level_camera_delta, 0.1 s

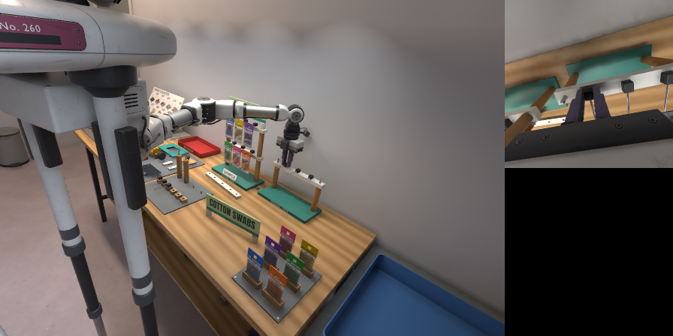R 198 456 982, 1 100 0, 69 0 -72, 17. Base. Camera 1404, 4 45 89, 100 -10 0

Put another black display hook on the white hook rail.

R500501500500500500512 B500500500
